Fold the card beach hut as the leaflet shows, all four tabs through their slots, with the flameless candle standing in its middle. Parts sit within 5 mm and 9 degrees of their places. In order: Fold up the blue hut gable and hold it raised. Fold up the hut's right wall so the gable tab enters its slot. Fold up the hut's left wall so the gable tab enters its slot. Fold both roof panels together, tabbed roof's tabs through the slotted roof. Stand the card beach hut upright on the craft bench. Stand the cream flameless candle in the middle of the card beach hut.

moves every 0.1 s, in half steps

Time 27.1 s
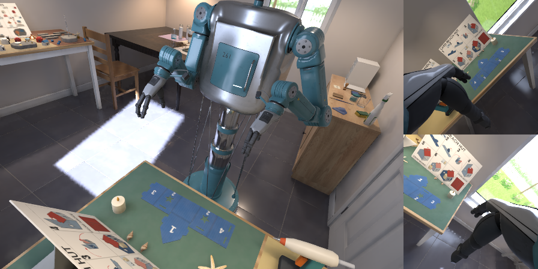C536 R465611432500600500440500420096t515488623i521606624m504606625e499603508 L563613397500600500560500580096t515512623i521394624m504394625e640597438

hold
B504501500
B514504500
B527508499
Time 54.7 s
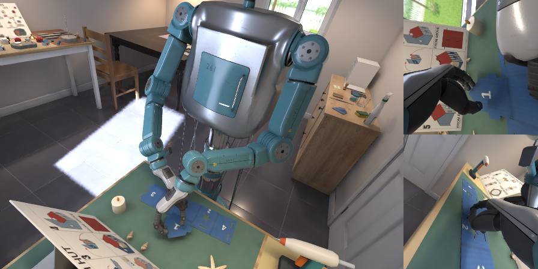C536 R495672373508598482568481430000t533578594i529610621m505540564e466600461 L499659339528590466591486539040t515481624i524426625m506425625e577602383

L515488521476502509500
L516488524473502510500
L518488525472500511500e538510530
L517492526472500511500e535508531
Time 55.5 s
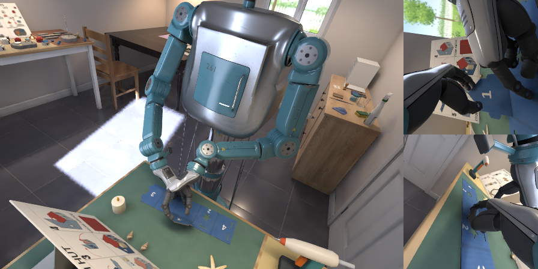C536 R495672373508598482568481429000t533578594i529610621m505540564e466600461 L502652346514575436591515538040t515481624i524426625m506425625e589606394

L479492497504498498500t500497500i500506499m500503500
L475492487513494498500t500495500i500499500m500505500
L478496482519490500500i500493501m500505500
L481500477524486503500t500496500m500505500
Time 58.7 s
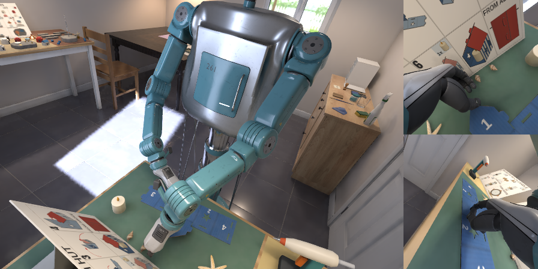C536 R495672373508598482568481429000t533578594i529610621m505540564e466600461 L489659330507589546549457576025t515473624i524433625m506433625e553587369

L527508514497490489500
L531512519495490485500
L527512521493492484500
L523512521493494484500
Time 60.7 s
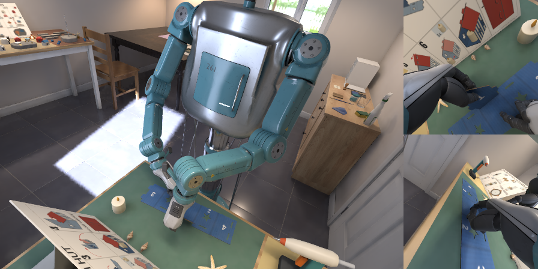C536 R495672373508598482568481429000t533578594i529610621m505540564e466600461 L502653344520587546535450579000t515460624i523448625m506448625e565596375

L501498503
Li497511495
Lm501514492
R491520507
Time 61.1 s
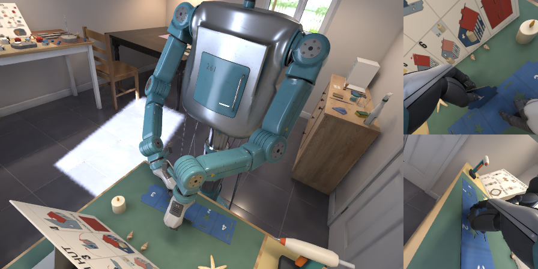C536 R495672373508598482568481429000t533578594i529610621m505540564e466600461 L502653344520587546535450579000t515460623i523448624m504449625e566596375

R493504503504502505500
R497482501502500501500i496481505
R495454501500500500500i497483504
R487432506500502500500i499494501
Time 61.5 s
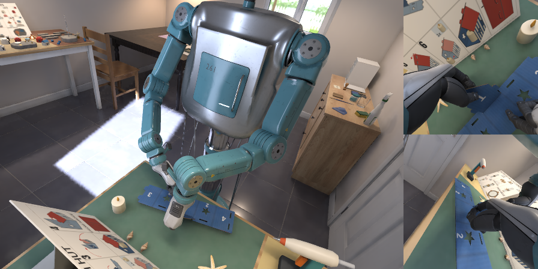C536 R494665373509598481568480429000t533578594i525591627m505540564e463600463 L502653344520586546535450579000t516460623i523448625m508450625e566596375

R462430524497506493500i502511497 L500500500497504505500e516500493
R436442541495508485500i503517495 L500500500493510512500e533502487
R418452551494510483500i503516496 L502498501488516516500e549506488
R414462554492510481500i502509497 L503498502485520521500
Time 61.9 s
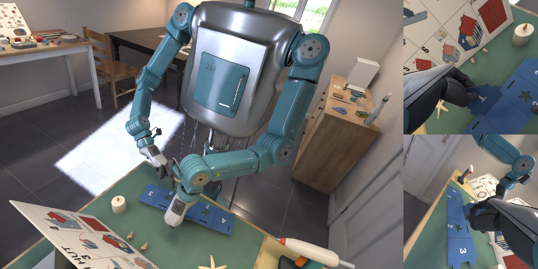C536 R481653382517596477561471426000t533578594i528608622m505540564e453597476 L502653344516591539546459579000t517459623i523447625m508450625e572597373

R416482550491510483500 L507496504483520525500
R426506542493508484500 L512494507480518525500
R444538527496506491500 L520490510478512524500
R465560512 L528488512476508525500
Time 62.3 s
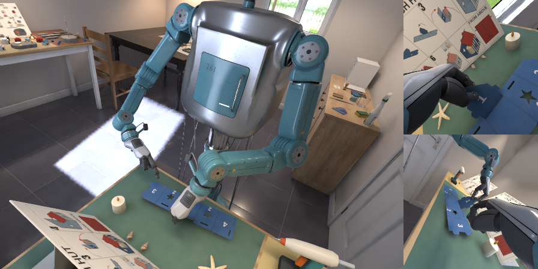C536 R467657389524593472554463425000t533578594i529610621m505540564e450595485 L505651345502597523560480577000t517459623i523446625m508450625e586600376

R480564502 L531486514473506526500
R487554499500500500500 L533484515473504526500
R493532500 L534486513475504527500
L537488513476504528500
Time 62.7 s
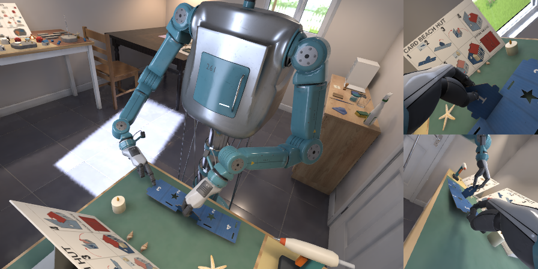C536 R465666389525593472554462425000t533578594i529610621m505540564e455598479 L511648347483599504564507576000t517459623i523446625m508450625e603601384

R500502500 L540492510479506527500
L541494506480506525500t500478490i497514494m497512493
L536496503482504522500
L527498502487504518500
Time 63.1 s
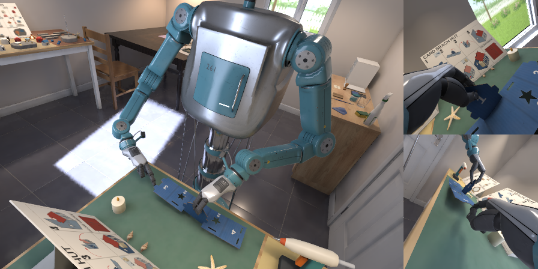C536 R465666389525593472554463425000t533578594i529610621m505540564e455598479 L518646348467594492564529571000t516459623i523446625m505450625e617599392

L515500502492502509500
hold
hold
hold
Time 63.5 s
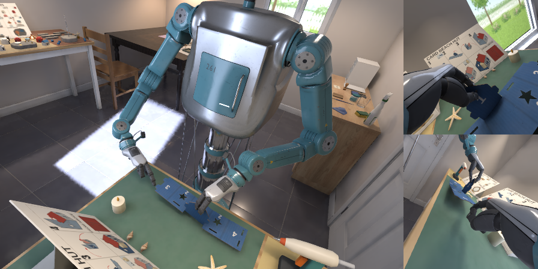C536 R465666389525593472554463425000t533578594i529610621m505540564e455598479 L519646348464593490564532570000t516459623i523446625m504450625e620598395

R501500498500498500500 L503500507494498506500
R503500495500496500500 L509500512487496511500t500478490
R506500494500494500500 L510502515483494513500
R503502495 L511502513484494511500
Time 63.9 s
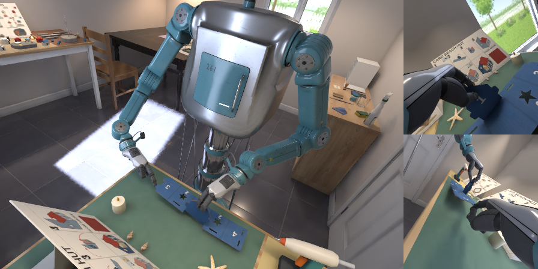C536 R466666388525593472556463426000t533578594i529610621m505540564e455598478 L521646350458589481559543569000t516459623i523446625m504450625e620599404

R502502497501498498500 L507502509490496508500
hold
R500500500
hold
Lt499478490i497515493m501511494
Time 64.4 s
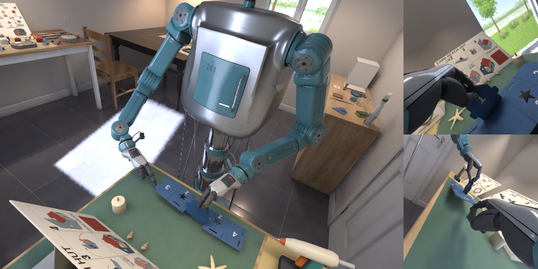C536 R466666388526593473556462426000t533578594i529610621m505540564e455598477 L521646351456587478557546568000t516459623i523446625m504450625e619600411

hold
hold
L499500502
hold
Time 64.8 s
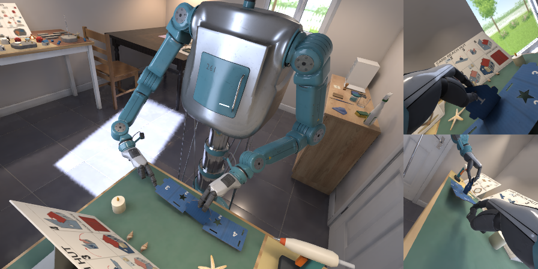C536 R466666388526593473556462426000t533578594i529610621m505540564e455598477 L521646351456587478557546568000t514459623i520446625m502450625e619600411

hold
hold
R513508489495498501500 L502500504496500502500t500479490i499516493m503512493
R525514478492496502500 L505502508492498505500
R532502477493496503500 L503502507492498505500
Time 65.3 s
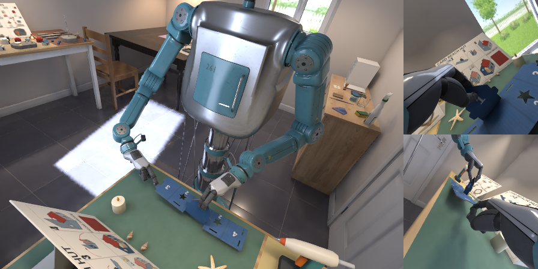C536 R468668386526592470558461428000t533578594i529610621m505540564e457599474 L521646352455586475556549567000t514459623i519446625m505450625e618600414

R531484484 Lt499479490m500511493
R526468492 L500500500
R521458496
R521452496 Li501517492m503511494
